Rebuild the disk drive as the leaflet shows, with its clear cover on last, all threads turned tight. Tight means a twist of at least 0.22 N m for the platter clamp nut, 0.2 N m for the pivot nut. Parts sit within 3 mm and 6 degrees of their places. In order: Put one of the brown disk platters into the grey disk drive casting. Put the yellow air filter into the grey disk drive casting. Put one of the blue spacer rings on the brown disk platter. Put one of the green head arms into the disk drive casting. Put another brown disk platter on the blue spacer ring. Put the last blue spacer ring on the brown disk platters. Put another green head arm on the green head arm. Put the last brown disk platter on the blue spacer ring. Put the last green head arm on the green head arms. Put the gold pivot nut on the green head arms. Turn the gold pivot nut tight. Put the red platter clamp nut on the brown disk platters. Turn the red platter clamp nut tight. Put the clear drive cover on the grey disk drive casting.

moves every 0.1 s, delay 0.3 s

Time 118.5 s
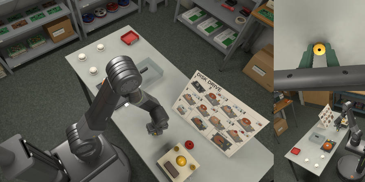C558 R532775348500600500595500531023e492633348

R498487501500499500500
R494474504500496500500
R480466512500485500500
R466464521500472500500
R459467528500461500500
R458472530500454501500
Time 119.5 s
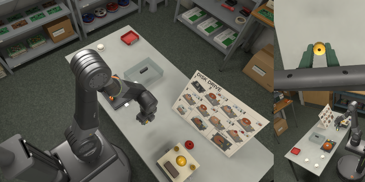C558 R513755361501600499555500583024e461620343

R458488539500451501500
R459492540501450501500
R460497541501450501500
R460502541501452501500
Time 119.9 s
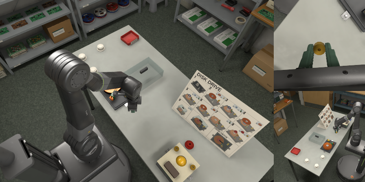C558 R494747377501600499483501599024e448617340

R461510541500458501500
R464518538500466501500
R473520528501480501500
R483517516501492501500
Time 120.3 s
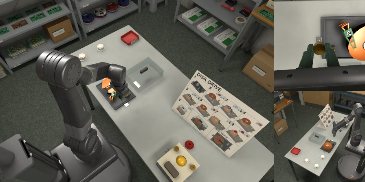C558 R477747395500600500422501562024e444618346

R493509507
hold
R500500500500500500500
hold
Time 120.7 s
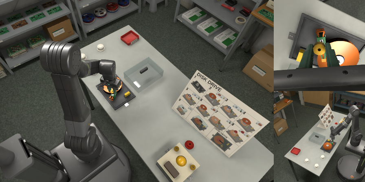C558 R466754405500600500408500540023e443621356

R500501499
R501506499
R501512499
R500512499
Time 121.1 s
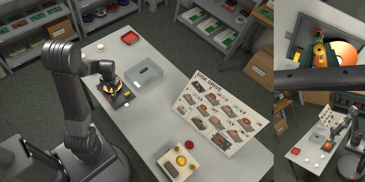C558 R466754406500600500408500540023e443621357

R500510499
hold
hold
hold
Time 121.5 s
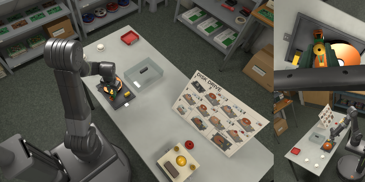C558 R466759406500600500408500540024e444623362

R500500500501525500500
R500500500501550500500
R500500500500558500500
R500500500500558500500
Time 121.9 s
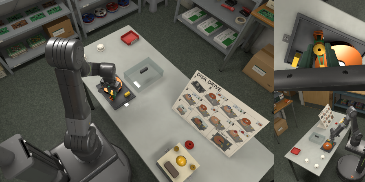C558 R466760405500600499410500544024e444623362

R499500500500558500500
R499500500500559500500
R499500500500559500500
R499500500500558500500
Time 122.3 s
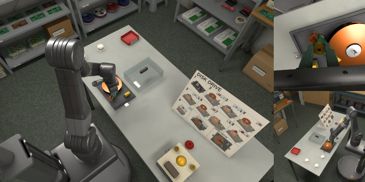C558 R467760405500600500476500597023e444623362

R499500500500558500500
R499500500500559500500
R500500500500559500500
R500500501500559500500
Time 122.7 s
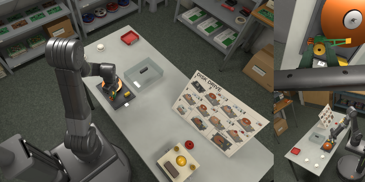C558 R467760405500600500561500580023e444623362

R500500501500559500500
R500500501500558500500
R500500501500558500500
R500500501500559500500
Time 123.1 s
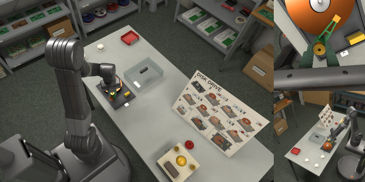C558 R466760405500600500600500502023e444623362

R500500501500559500500
R500500501500558500500
R500500500500558500500
R500500500500559500500
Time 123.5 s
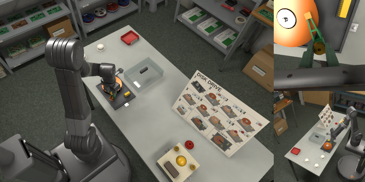C558 R466760405500600500564500424023e444623362

R500500500500559500500
R500500500500558500500
R500500500500558500500
R500500500500559500500
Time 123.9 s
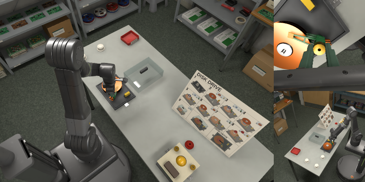C558 R466760405500600500481500402023e444623362

R500500500500559500500
R500500500500555500511
R500500499500535500500
R500499499500509500500
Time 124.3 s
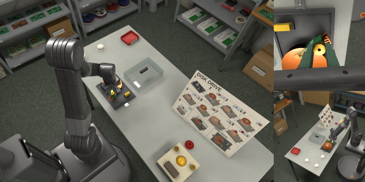C558 R466760405500600500412500453023e444623362

R500499499500479500500
R500500499500456500500
R500500499500447500500
R500500499500445500500
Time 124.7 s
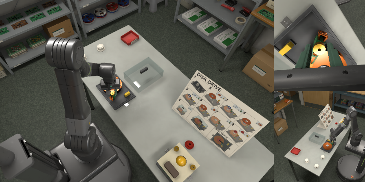C558 R466760406500600500401500487034e444623362

R500499499500444500500
R500499499500444500500
R500500499500445500500
R500500499500445501500
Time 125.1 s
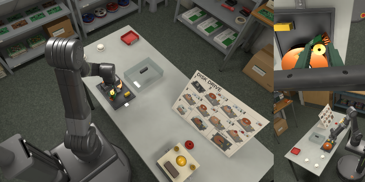C558 R466760405500600500441500420034e444623362

R500500499500444501500
R500499499500444500500
R500499499500445500500
R500500499500445500500
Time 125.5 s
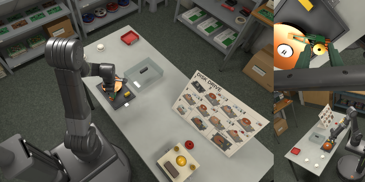C558 R466760405500600500521500402034e444623362

R501500499500444500500
R500500499500444500500
R500499499500445500500
R500500499500445500500
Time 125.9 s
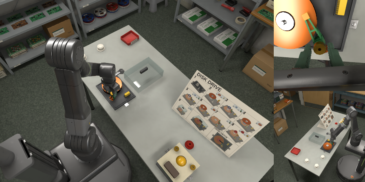C558 R466760405500600500587500451034e444623362

R500500500501444500500
R500500500500444500500
R500499499500445500500
R500499499500445500500
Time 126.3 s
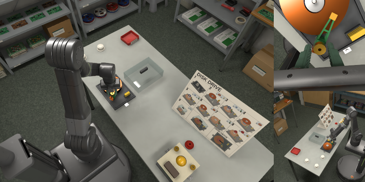C558 R466760405500600500595500532034e444623362

R501499499500445500500
R501500499500444500500
R500500499500444500500
R500500499500445500500
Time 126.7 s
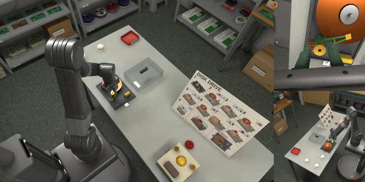C558 R466760405500600500538500592034e444623362

R500499499500445501500
R500499499500448501500
R500500499501468500500
R500500499501489500500
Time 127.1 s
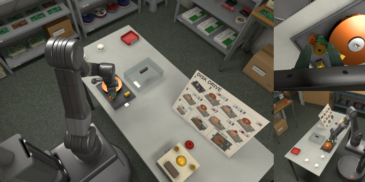C558 R466760405500600499456501590034e444623362

hold
hold
hold
hold
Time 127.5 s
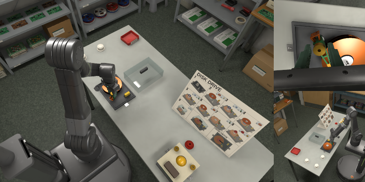C558 R466760405500600500425500566034e444623362

R501500499
hold
hold
R501499499
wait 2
R500500499500499500478
R500500499500502500500
R500500499500522500500
R500500499500544500500
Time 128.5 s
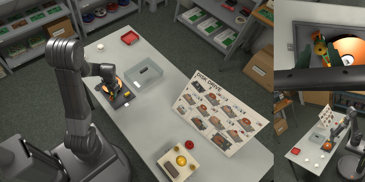C558 R467760405500600500425500566034e444623362

R500500498499553500500
R500500498499555500500
R500500498499556500500
R500500498500556500500
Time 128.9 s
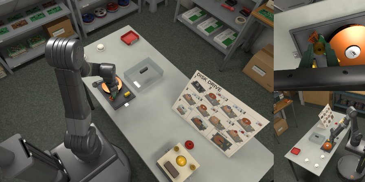C558 R467760405500600500470500595024e444623362

R500500498500555500500
R500500498499555500500
R500500499499555500500
R500500499500556500500
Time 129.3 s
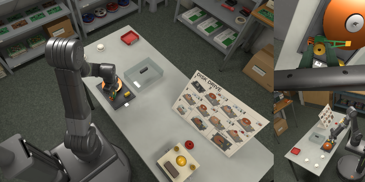C558 R467760405500600500551500586023e444623362

R500500499500556500500
R500500499500555501500
R500500499500555500500
R501500499500556500500
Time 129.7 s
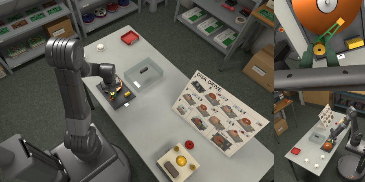C558 R466760405500600500598500519023e444623362

R501500499500556500500
R501500499500555500500
R501500499500555500500
R501500499500555500500
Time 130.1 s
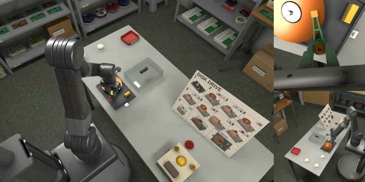C558 R466760405500600500579500439023e444623362

R501500499500555500500
R501500499500556500500
R501500498500556500500
R501500498500555500500
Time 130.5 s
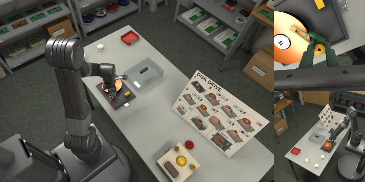C558 R466760405500600500508500400023e444623362

R501500498500555500500
R501500498500556500500
R501500498500556500500
R501500498500552500511
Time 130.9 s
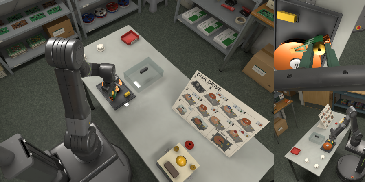C558 R466760405500600500430500428023e444623362

R501500498500533500500
R501500498500509500500
R501500498500479500500
R500500499500455500500
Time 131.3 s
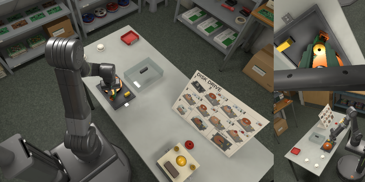C558 R466760406500600500400500491023e444623362

R500499499500446500500
R500499499500445500500
R500500499500445500500
R500500500500444500500
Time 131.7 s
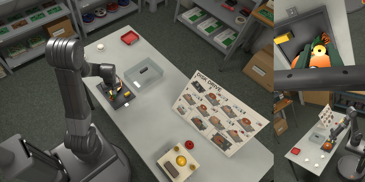C558 R467760405500600500419500441034e444623362

R500499500500444500500
R500499499500445500500
R500500499500445500500
R500500499500444500500
